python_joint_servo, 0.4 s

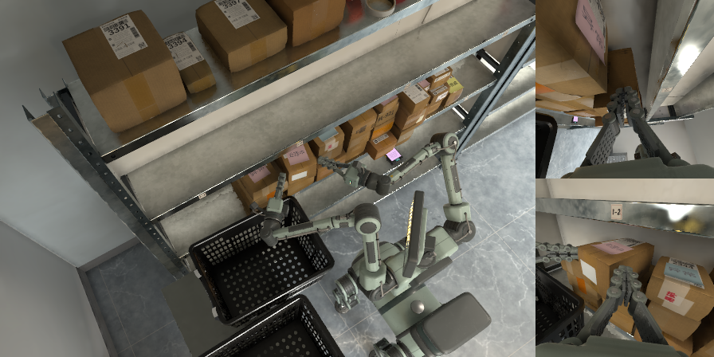R joints 125 17 -79 110 49 -72 88, 535 152 1260, 87 47 -13, 46 -88 -12, 0. L joints 156 -7 121 104 -74 -105 -20, 558 318 1248, 74 -67 -7, 7 -2 100, 2. Torso joints 288. Camera -77 695 2669, 41 -21 -89, -51 -86 -4
right.servo_j([2.176, 0.295, -1.385, 1.923, 0.853, -1.248, 1.536])
right.gripper.move(0.000)
left.servo_j([2.718, -0.115, 2.115, 1.810, -1.294, -1.830, -0.342])
left.gripper.move(0.002)
torso.move(0.288)

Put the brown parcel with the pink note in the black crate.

right.servo_j([2.177, 0.291, -1.385, 1.920, 0.853, -1.251, 1.536])
left.servo_j([2.737, -0.115, 2.151, 1.950, -1.292, -1.897, -0.505])
left.gripper.move(0.058)
